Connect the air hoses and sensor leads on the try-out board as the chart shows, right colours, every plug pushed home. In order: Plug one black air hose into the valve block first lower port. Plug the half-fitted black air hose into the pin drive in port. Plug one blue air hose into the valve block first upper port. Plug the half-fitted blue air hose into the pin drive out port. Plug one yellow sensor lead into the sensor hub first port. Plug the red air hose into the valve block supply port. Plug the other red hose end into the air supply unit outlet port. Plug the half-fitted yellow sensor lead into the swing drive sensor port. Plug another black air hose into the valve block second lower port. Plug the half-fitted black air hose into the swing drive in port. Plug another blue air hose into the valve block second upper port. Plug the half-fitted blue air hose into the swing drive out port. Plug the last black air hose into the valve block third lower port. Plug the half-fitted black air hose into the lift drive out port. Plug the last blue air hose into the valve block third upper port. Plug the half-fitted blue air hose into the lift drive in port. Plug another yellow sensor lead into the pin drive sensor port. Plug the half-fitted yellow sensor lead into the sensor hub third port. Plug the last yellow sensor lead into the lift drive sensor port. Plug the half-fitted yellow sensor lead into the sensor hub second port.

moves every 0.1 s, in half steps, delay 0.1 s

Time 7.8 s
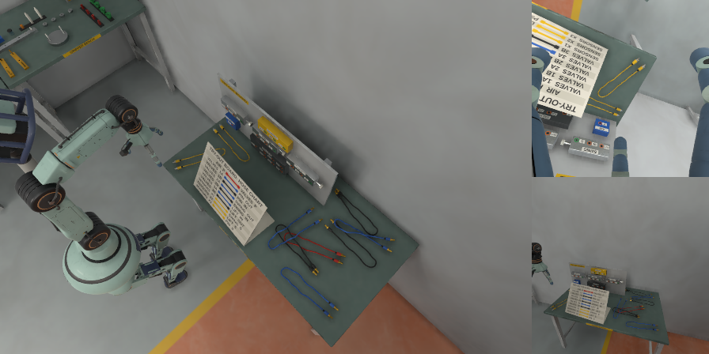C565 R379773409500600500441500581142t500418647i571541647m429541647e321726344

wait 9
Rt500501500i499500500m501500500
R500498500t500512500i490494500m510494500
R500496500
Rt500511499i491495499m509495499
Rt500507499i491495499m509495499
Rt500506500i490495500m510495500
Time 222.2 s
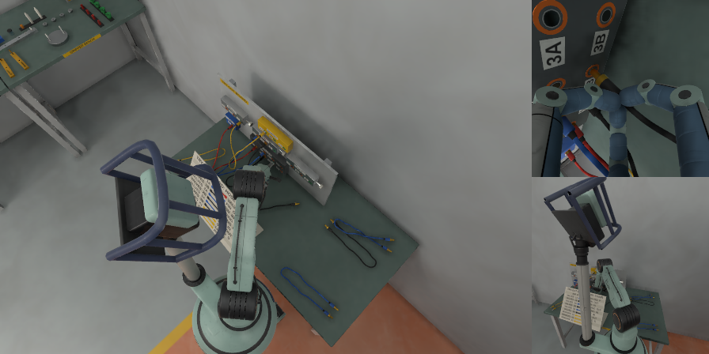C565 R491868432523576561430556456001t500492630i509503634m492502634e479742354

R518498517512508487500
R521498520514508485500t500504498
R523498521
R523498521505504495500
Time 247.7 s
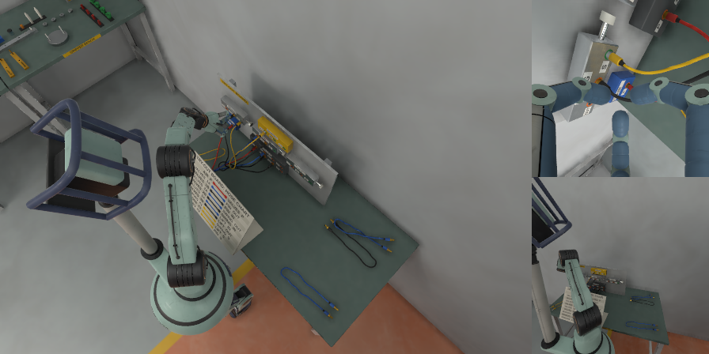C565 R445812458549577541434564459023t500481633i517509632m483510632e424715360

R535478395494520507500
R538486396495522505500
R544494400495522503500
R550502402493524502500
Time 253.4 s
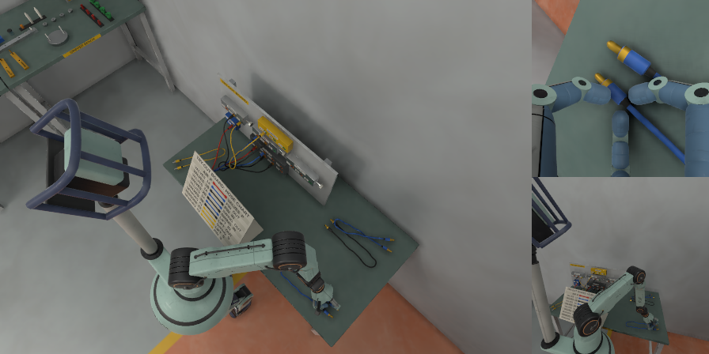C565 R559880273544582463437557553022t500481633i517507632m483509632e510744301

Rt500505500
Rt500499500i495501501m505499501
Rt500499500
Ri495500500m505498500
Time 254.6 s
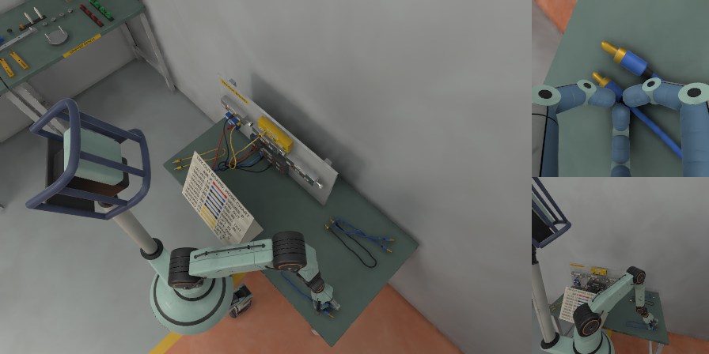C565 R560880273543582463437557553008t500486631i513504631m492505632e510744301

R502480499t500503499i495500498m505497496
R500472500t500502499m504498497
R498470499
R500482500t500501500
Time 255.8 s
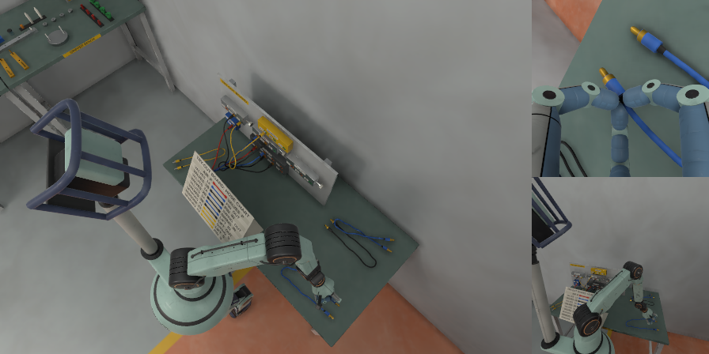C565 R560866282547580463439560551004t500491629i511504631m492503632e502732309

R491438580497498495500t500502500m508497495
R486440583499498496500
R481444584499498496500t500503499i490497494m510496493
R474452586499496496500i491497495m510497494
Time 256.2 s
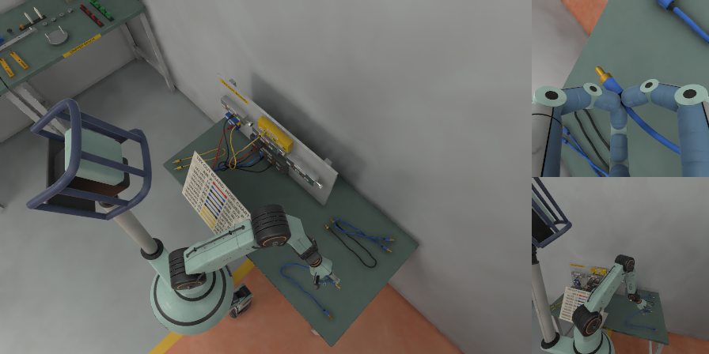C565 R557852302552577462441564549003t500491630i511504632m492502633e492722319

R468458589499492498500t500504499i490497494m511496493
R458468586498490499500t500504498i489496493m512495492
R452476586499490502500t500505498i488496492m513495491
R446484585499488502500t500505497
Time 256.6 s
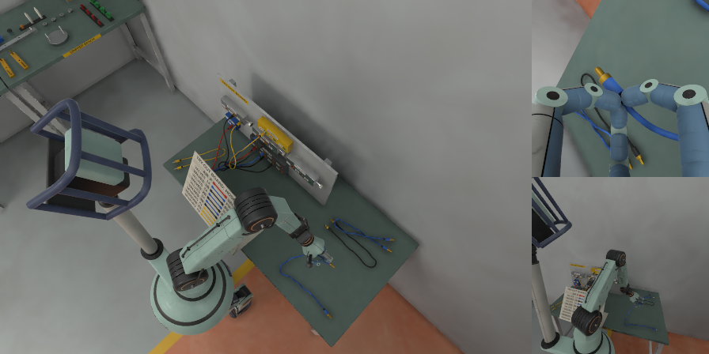C565 R550844319555576464439565545002t500492630i511504633m492502633e482716328

R444486584499486502500
R442488584499486504500t500504498i489496493m512495492
R442488584499486502500t500505497i488495492m513495490
R440492585499484502500i487495491m513494490
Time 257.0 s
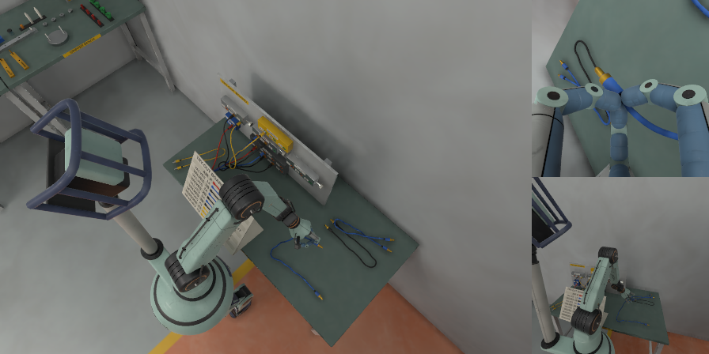C565 R538841338557576469434565537002t500492631i511504633m492503634e472713336

R440492583499484502500i489496492m512495491
R440492583501484502500i488495491m513494490
R442494584501482502500t500506497i487495491
R443498586501478502500t500504497i489496492m512495491
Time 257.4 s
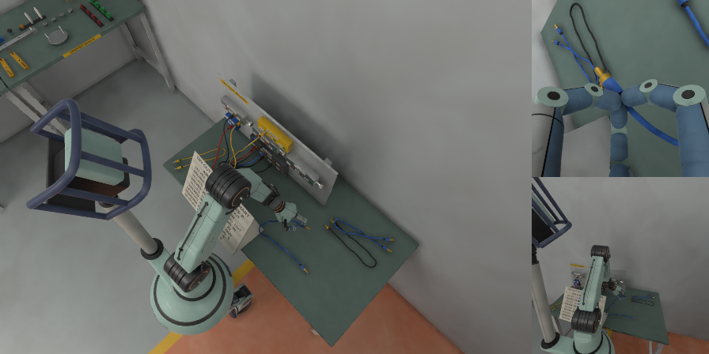C565 R524839356560576477429565529002t500492631i511504633m492502634e463712343

R447504589504476501500t500505497i488495491m513494490
R451510590504470501500t500506497i487495491m514494490
R455514591503464503500t500505497i488495492m513494491
R458518592503460503500t500506496i487495490m514494489
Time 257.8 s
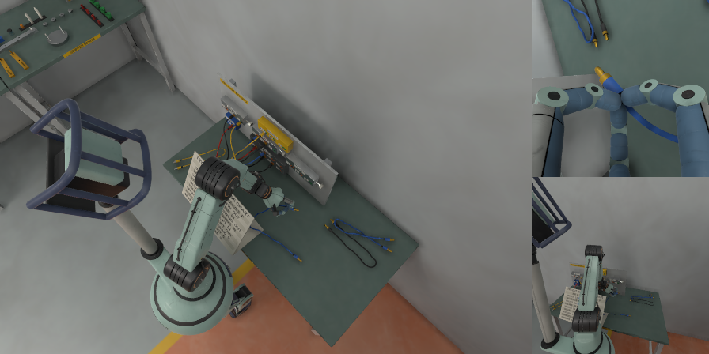C565 R513841376563577490424564515002t500492631i511504633m492503634e456713350

R461522591503458503500
R463526591501456502500
R463528591501454502500
R461530591500450500500
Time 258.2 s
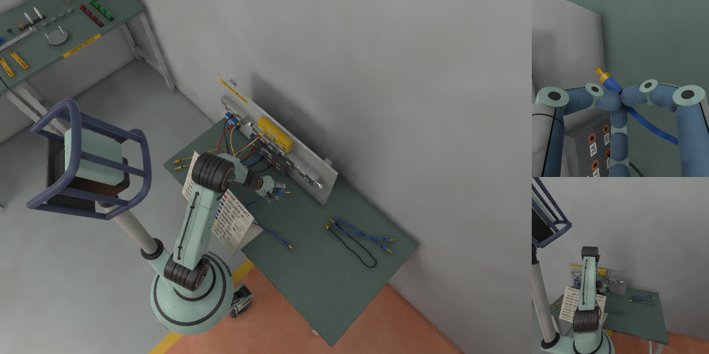C565 R503847399561578514423562487002t500492631i511504633m492503634e453718356

R462530587500452500500
R463528583500454500500
R465526575501456498500
R469524562501462498500
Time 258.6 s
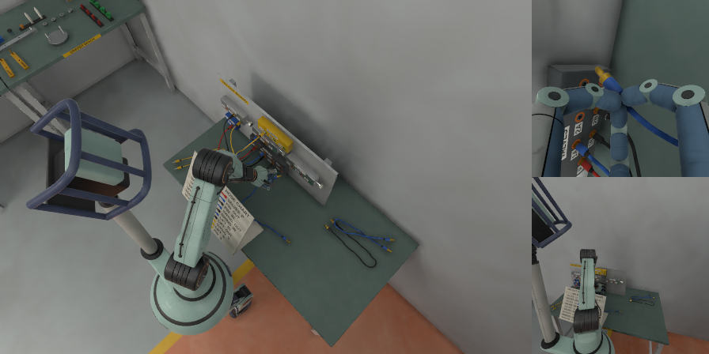C565 R494853417554578532432563462002t500492631i510504633m492503634e452724363

R473520553501468498500
R478516542501474498500
R483512533501480498500
R488508522501486498500t500505497i488496492m513495491
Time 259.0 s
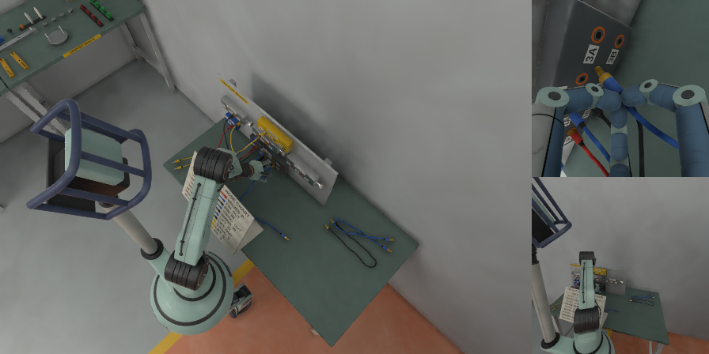C565 R489856426548577542441564450002t500492631i510504633m492503634e451728367

R492504514501490498500t500504498i490497493m511496492
hold
R499502502
hold
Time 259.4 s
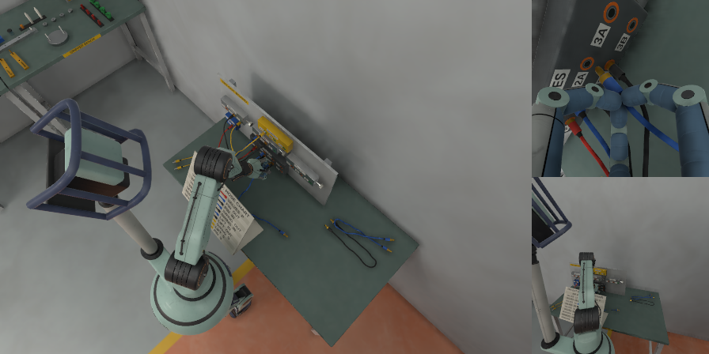C565 R488857429546577544445564446002t500492631i510504633m492503634e451729367

hold
R503500503501496498500
R505500505499494496500
R507500506498492493500
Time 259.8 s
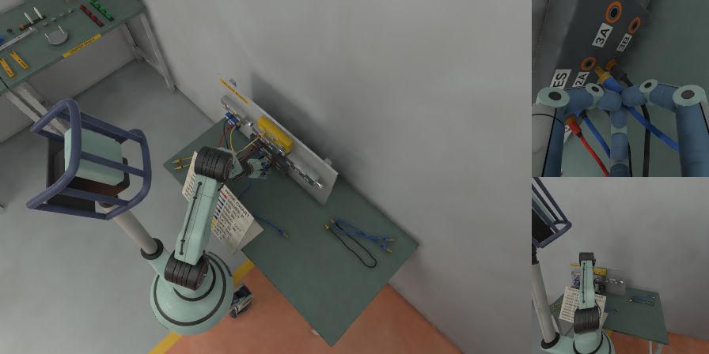C565 R488857430547576545448565445002t500492631i510504633m492503634e452729368

R506498508498492493500
R505498505499496496500
R502500501
hold
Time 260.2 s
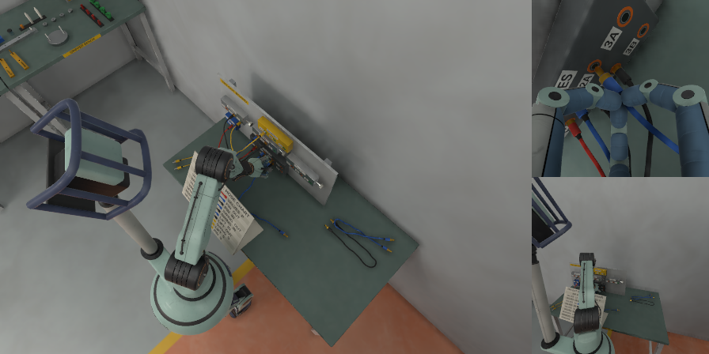C565 R489857431547575546452566443002t500492631i510504633m492503634e452730368

hold
Ri490496493
hold
R499498502
R501498504498500501500
R504498507
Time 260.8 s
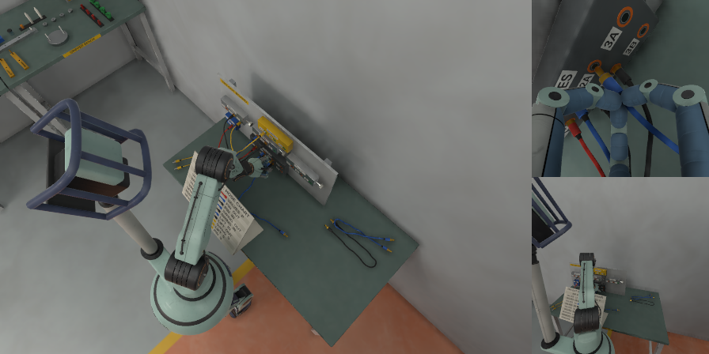C565 R489857431547575546452566442002t500492631i510504633m492503634e452730368

R508500508m511495492
R512500509
R515500512501500498500
R519498520504500495500i489496493m512495492
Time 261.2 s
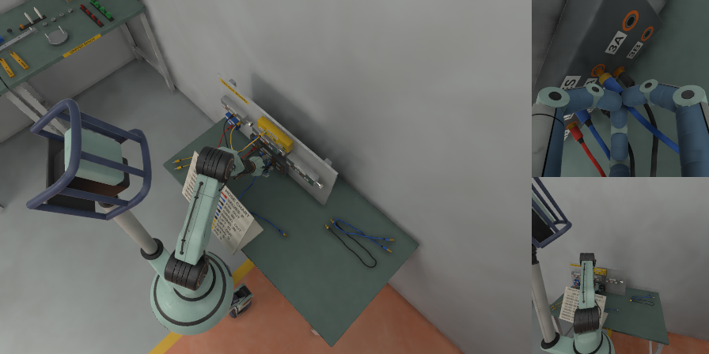C565 R491857433547575546452566442002t500493631i510504633m492503634e453730368

R522500525505500495500t500505497i488495492m513494491
R521500522t500505497i487493491m514492490
R521498520t500504497m514491489
hold
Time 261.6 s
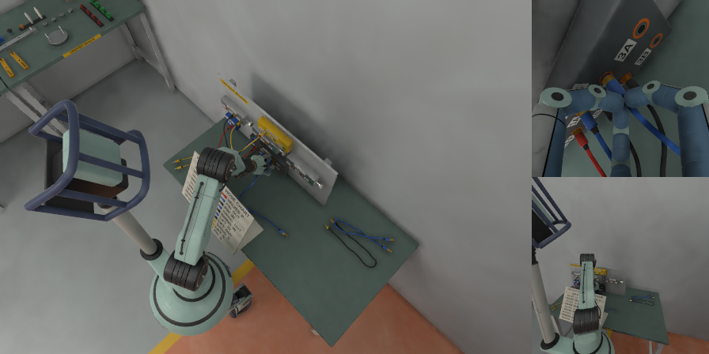C565 R493857435548574547453567443002t500495630i510507633m492505634e453732369

R515502514i487491491
hold
hold
R506500508
R500500500
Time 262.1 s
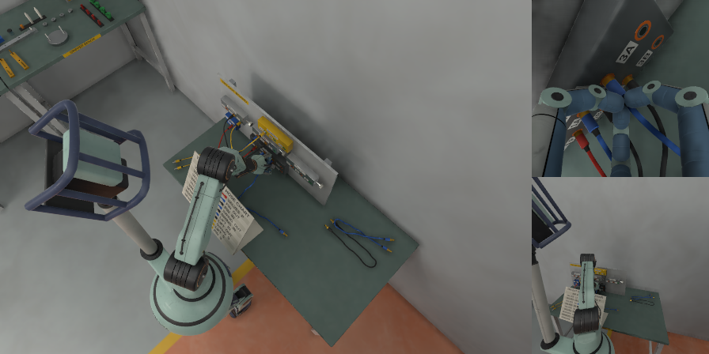C565 R493857435549574547453567443002t500495630i510507633m492505634e453732369

R498500499
R498500499
R498498499t500500499i492495493m509495492
Rt500493501i500501497m499501496
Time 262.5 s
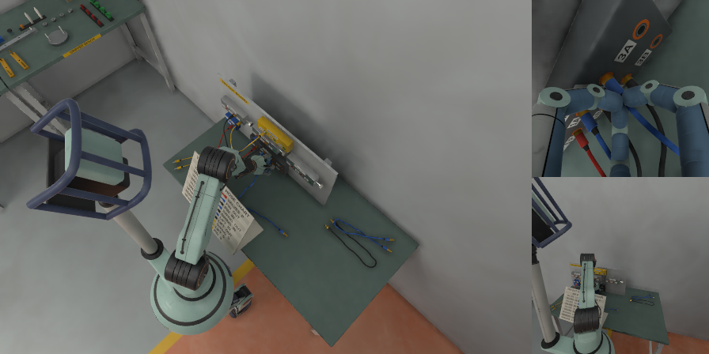C565 R493857435549573547453568444002t500493631i510505634m492504634e453731369

Rt500488502i506504499m492506498
Rt500489503i507505500m491507499
Rt500492501i507505500m491506500
Rt500497500i503502500m496502501
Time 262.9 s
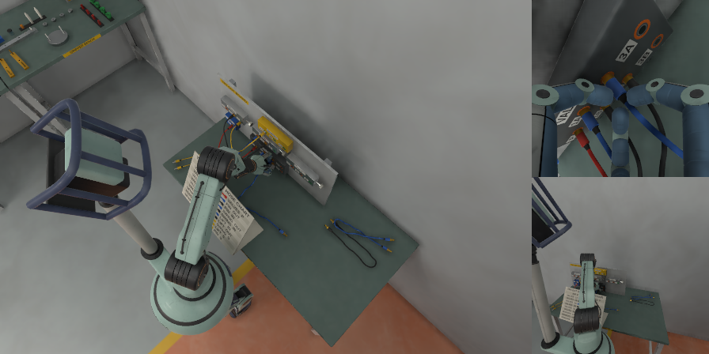C565 R493857435549573547453568444023t500481633i517510632m483510632e453731369

hold
hold
R497496497
R495488495
R492478492
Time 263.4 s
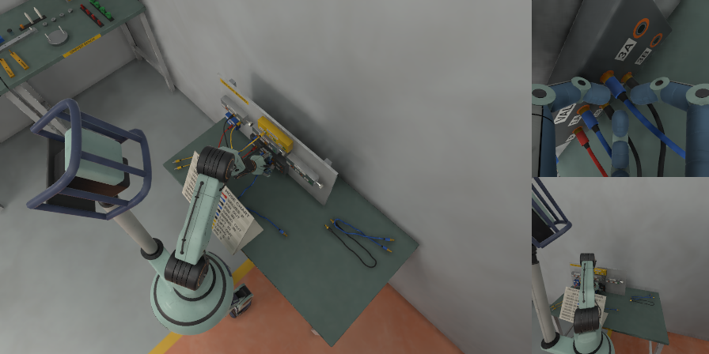C565 R492856434549573547453568443023t500480633i517510632m483510633e452730368

R489470489
R485468486
R485470486
R491482489
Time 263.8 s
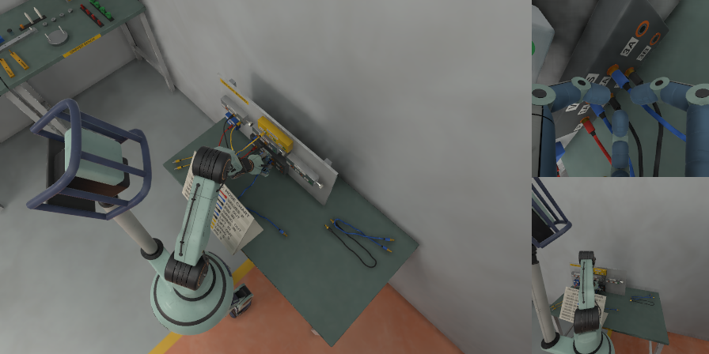C565 R489849431549573548453568444023t500480633i517510632m483510633e450724364

hold
hold
hold
R506498485501512504500
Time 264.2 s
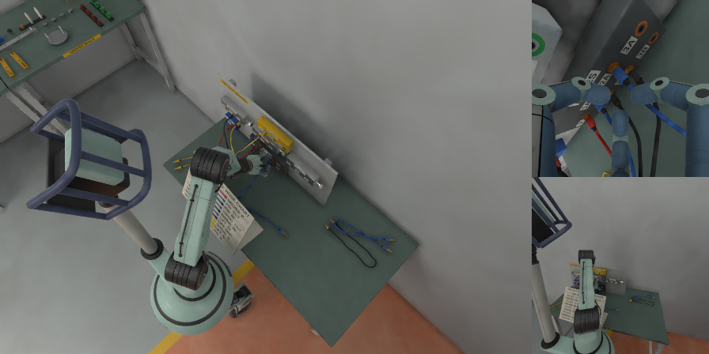C565 R489848431549573547453568443023t500480633i517510632m483510633e450723364

R513498466504526509500
R520498449507540514500
R525500438510550517500
R526504428510556517500
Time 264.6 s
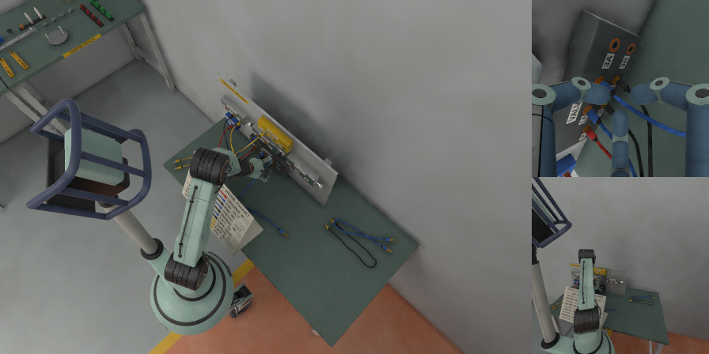C565 R493848420553576537433565463023t500480633i517510632m483510633e451721361

R527510422508558515500
R526522420505558514500
R523532417501556513500
R519536416497552510500
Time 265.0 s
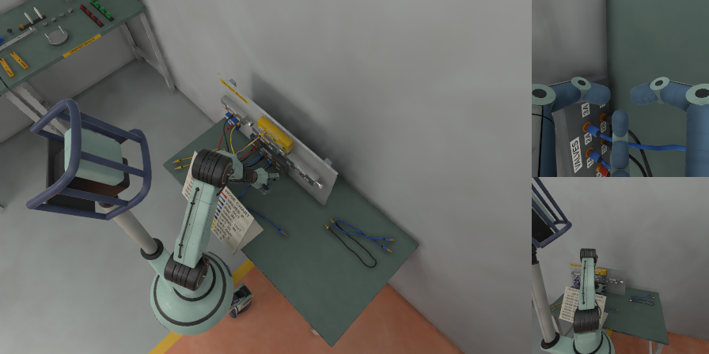C565 R498852403556581517418557498023t500480633i517510632m483510633e453721360

R519540416495550509500
R519542416494550507500
R517540415493550504500
R515540415491548504500
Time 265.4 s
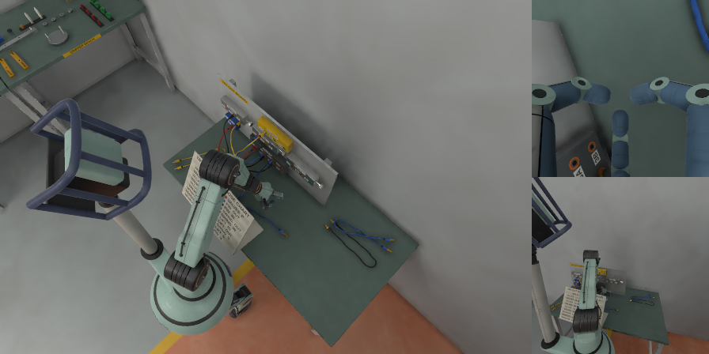C565 R502862381553584490421554530023t500480633i517510632m483510633e459725361

R515540415491546502500
R514540419489542501500
R510536426489538501500
R508534440492532500500
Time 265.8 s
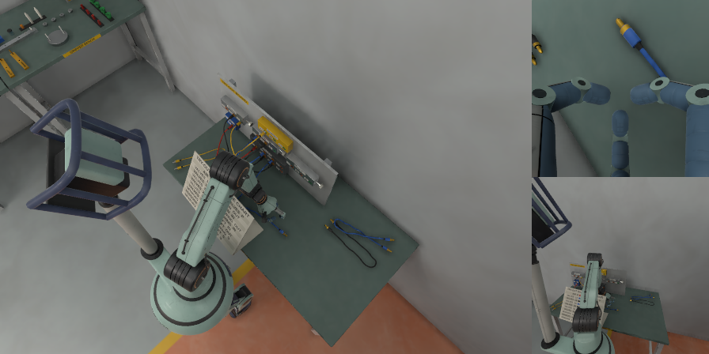C565 R505870364546583469433556549023t500480633i517510632m483510633e466732363

R507530452494526498500
R505522466496518499500
R502516478496512499500
R501510490
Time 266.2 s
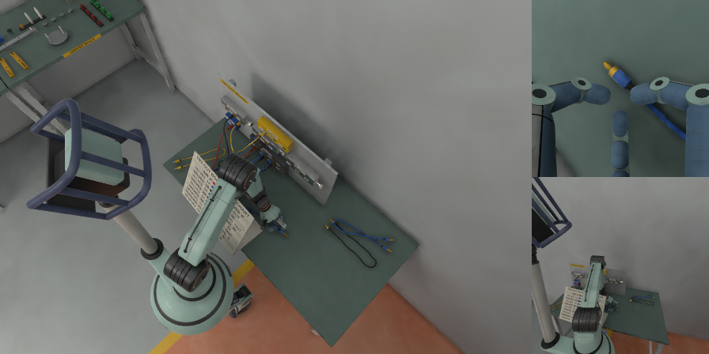C565 R506874357543582462439557555023t500480633i517510632m483510633e470738364

hold
R500500500
hold
hold
R506502493501500502500
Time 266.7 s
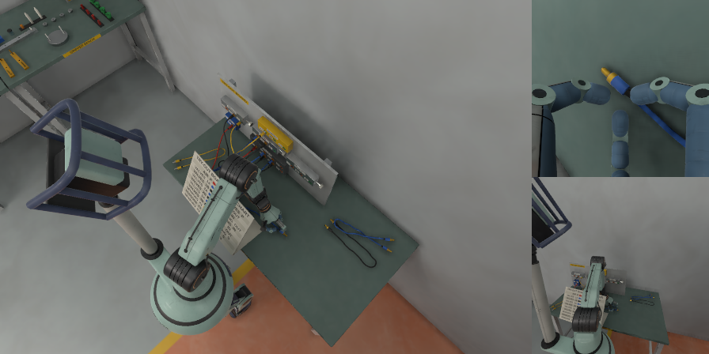C565 R506875357543582461440558555023t500480633i517510632m483510633e470738364

R509508488
R506514491
R503516497
R500518500
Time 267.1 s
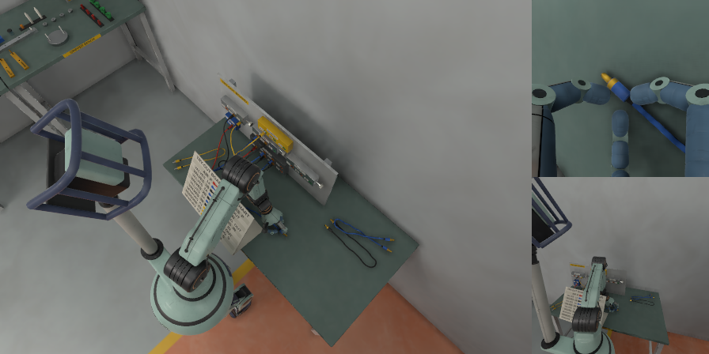C565 R507878355542582462439557555023t500480633i517510632m483510633e473740364

R500518500
R500510500
hold
hold
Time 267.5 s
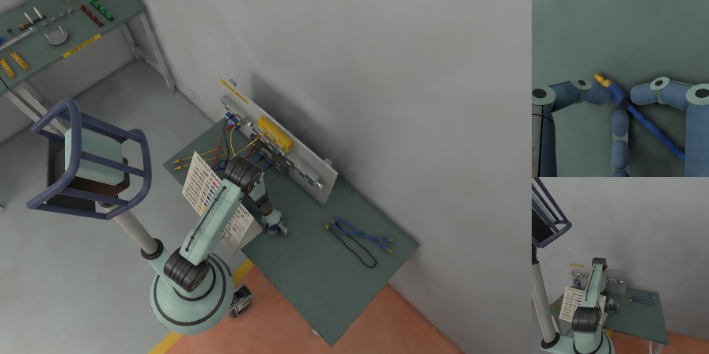C565 R507880355542582462439557555023t500480633i517510632m483510633e473742365

R502508499
R502514499t500505500i496498500m505498500
R502514499
Rt500505500
Rt500499500i495500501m505499500
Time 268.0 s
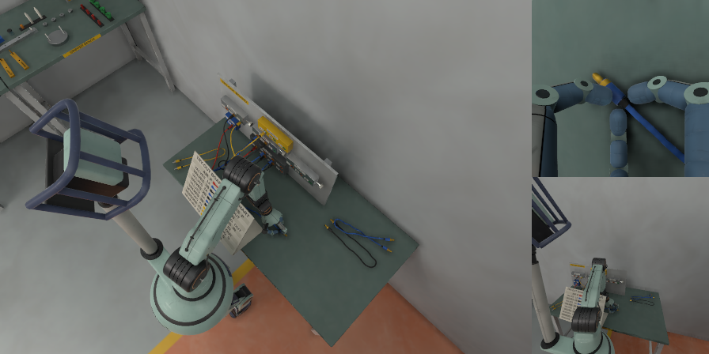C565 R507880355542583462439557556017t500483632i515506632m486506633e473743365

R503512497i495500500m505499500
Ri495499500m505499500
Ri495500500m505500500
Ri495500501m501502500
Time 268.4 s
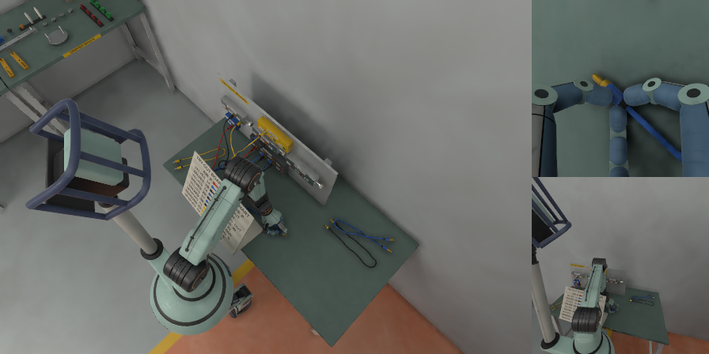C565 R507881355542583462439556556012t500482632i512504632m489504633e473743365

Ri495500501
Rt500501500i497501498m504501498
Rt500503499i495500496m507499497
hold
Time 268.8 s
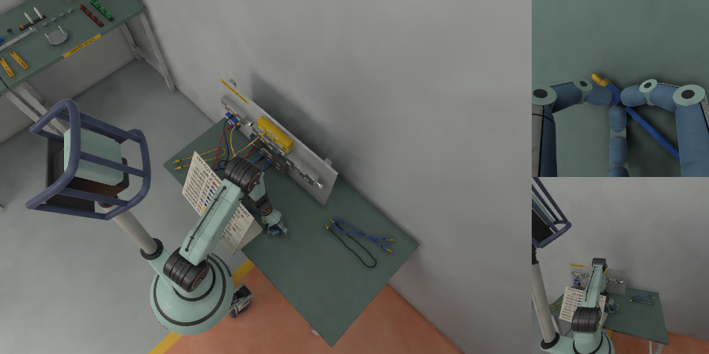C565 R507881355542583462439556556012t500482632i511504633m488504632e473743365

R503508497m506499497
R503502497
R501494498
R500486500t500502500
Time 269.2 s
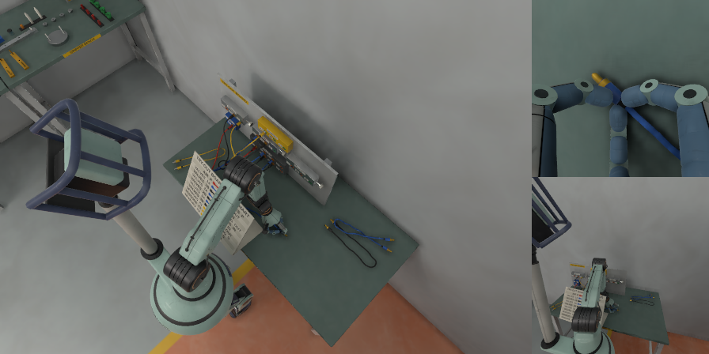C565 R507881355542583462439557556009t500484631i510504631m490504632e473742365

R500478500t500502499i495499497m506498497
R500472500t500503499i494498497m507498496
R500470500i493497496m508497496
R500482500
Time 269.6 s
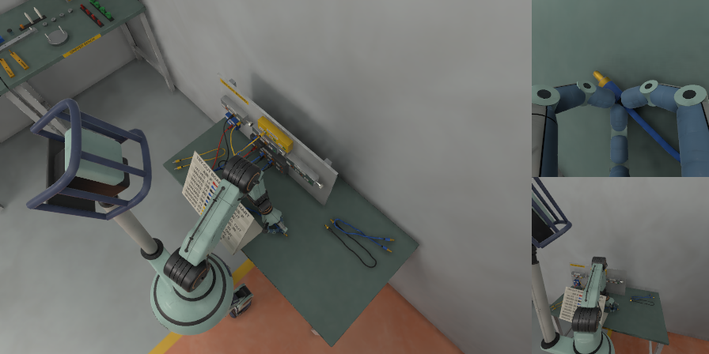C565 R507875355542582462439557555007t500486630i510504632m491504632e472737363

Rt500502500i492497496
Rm508497495
Rt500502500
R500496500t500503499i490497494m510496494
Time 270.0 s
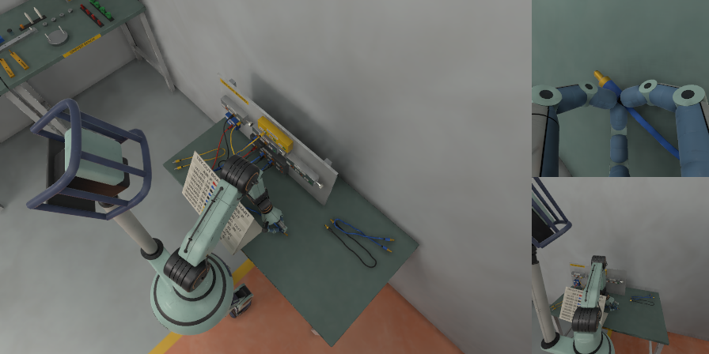C565 R507874355542582462439557555006t500487631i510503633m491503633e472737362

R500478508498492499500t500505497i488495491m512495491
R498458516496484499500t500505497i487495491m513495491
R498434524497476497500t500505498
R496418530497470497500m513496491
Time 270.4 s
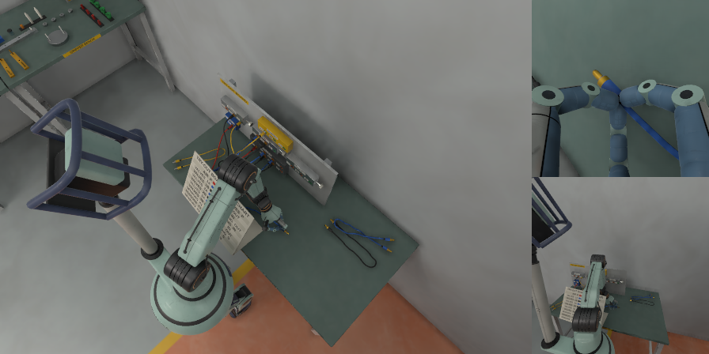C565 R507867358545581464435558549003t500491628i510502632m491502633e467729360

R494408531495466495500
R491402535496466493500t500503499i487496491m514496490
R488402538496468493500
R483404539498470493500i486496491
